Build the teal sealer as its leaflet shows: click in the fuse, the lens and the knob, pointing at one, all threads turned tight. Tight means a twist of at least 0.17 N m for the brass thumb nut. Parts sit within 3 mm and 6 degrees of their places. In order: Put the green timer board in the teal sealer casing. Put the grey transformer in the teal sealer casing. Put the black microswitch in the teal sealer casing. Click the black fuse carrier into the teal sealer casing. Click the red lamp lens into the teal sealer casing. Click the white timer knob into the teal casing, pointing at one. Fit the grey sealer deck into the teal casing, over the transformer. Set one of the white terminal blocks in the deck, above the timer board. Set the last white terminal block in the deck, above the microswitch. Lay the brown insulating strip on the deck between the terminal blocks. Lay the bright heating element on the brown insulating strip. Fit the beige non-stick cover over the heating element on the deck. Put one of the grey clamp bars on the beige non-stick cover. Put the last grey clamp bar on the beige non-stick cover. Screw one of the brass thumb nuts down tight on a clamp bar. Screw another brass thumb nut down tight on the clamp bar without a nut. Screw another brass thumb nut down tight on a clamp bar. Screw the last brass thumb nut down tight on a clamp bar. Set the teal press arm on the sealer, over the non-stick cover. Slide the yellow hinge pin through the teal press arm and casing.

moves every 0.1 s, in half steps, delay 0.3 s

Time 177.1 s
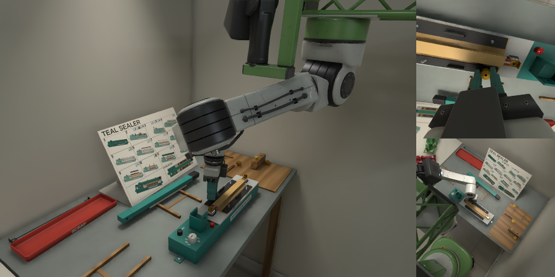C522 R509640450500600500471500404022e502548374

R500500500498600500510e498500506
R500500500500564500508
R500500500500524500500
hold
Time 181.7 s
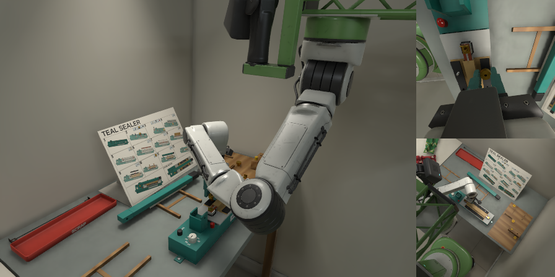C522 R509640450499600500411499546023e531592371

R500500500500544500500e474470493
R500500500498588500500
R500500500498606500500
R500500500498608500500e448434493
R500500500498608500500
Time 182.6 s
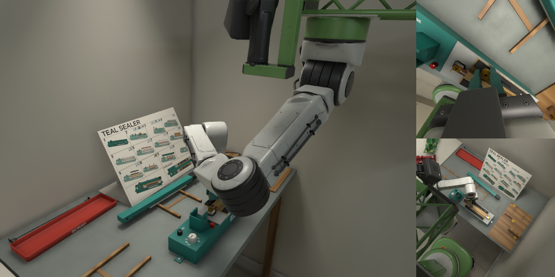C522 R509640450500600500481499598022e519576368

R500500500498608500500
R500500500498608500500
R500500500498606502500
R500500500498606502500e467444524
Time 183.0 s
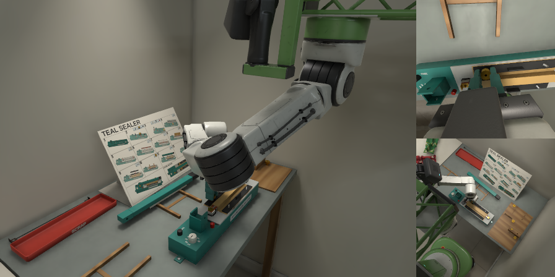C522 R509640450499600500555500583022e510563369

R500500500500600500500
R500500500500564500500
hold
hold
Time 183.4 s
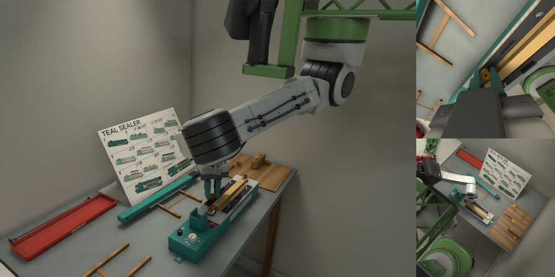C522 R509640450500600500598500519022e504551373

hold
R500500500500544502500e502504498
R500500500498588502500e502508498
R500500500498604502500e498500502
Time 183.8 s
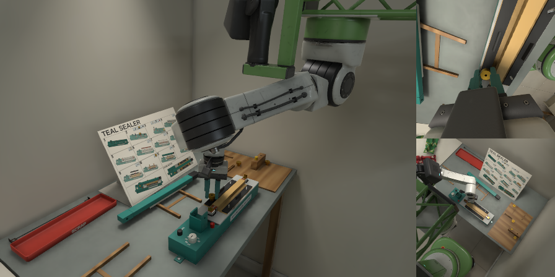C522 R509640450500600500600500491022e502547375

R500500500500606500500e500498498
R500500500500608500500e498494502
R500500500498606500500e498498498
R500500500498606500500e502508498
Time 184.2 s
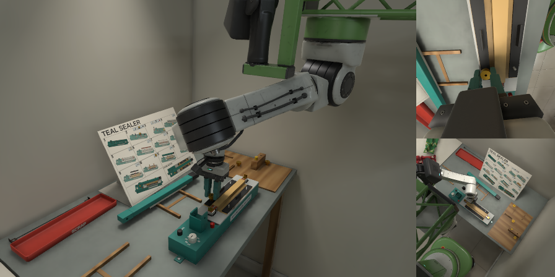C522 R509640450499600500583501444022e502548375

R500500500498608500500e500504500
R500500500500608500500e500498500
R500500500500606500500e500498500
R500500500498606500500e496496504
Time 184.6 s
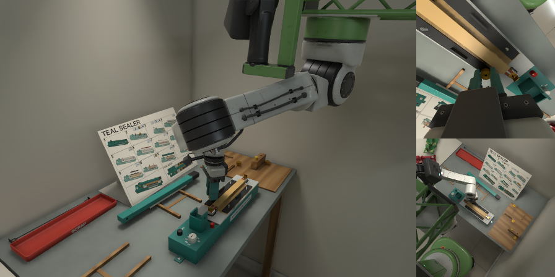C522 R509640450499600500520500402022e502548375

R500500500498608500500e498500500
R500500500500608502500e500500500
R500500500500600502510e500500500
R500500500500562500508
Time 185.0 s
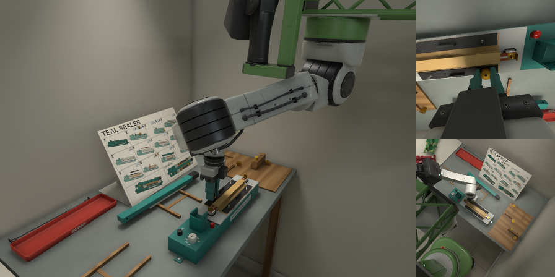C522 R509640450500600500444500417022e502548375

R500500500500524500500
hold
hold
R500498500
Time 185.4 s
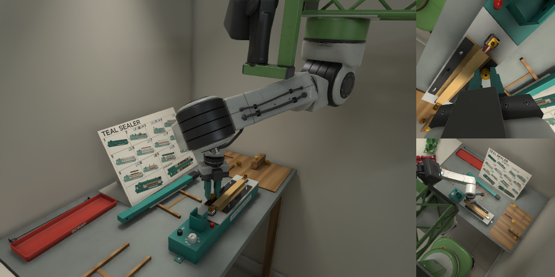C522 R509640450500600500405500468022e502547375

hold
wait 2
R500500500500456500500e513526491
R500500500500412500500
R500500500500394500500
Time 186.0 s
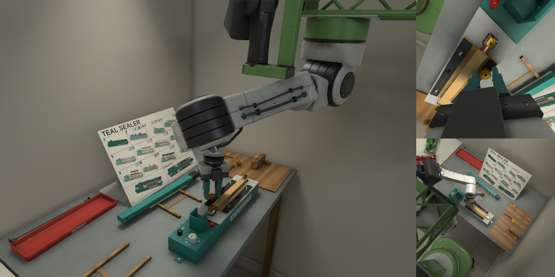C522 R509640450499600500404499470030e501547375

R500500500500394500500
R500500500500394500500e535560482
R500500500500394500500
R502500500500394500500
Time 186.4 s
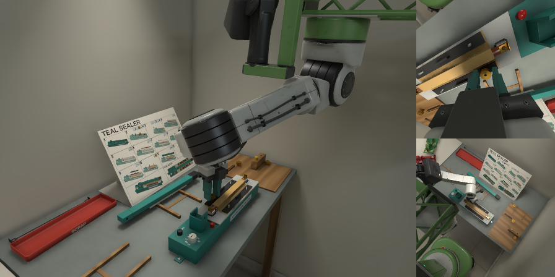C522 R509640450500600500431500428030e505554372

R502500500500394502500
R500498500500394502500
R500500500500392500500e544564499
R500500500500392500500
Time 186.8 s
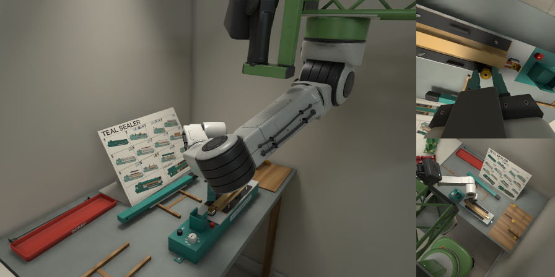C522 R509640450500600500502500400030e513567369

R500500500500394500500
R500500500500394500500
R500500500500394500500e537550510
R500498500500394502500e516520505
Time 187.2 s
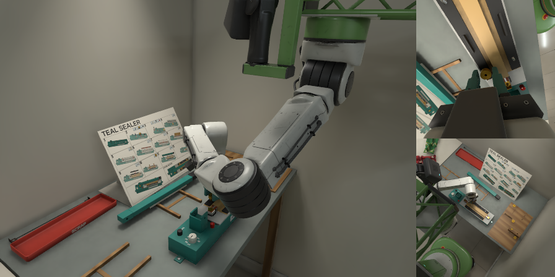C522 R509640450500600500572500431030e522580368

R502498500500402502500e508510502
R502500500500438500500
R500500500500476500500
R498500500500496500500
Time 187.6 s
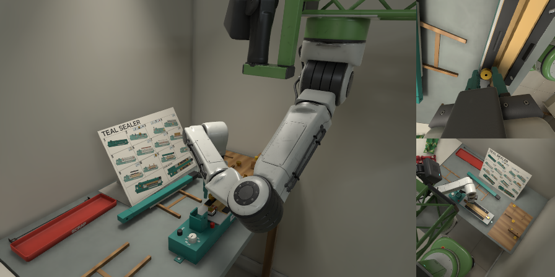C522 R509640450499600500600501502030e529589370

hold
R500500500500494500500e494494498
R502498500500458500500e494494498
R502498500500418500500e498496500
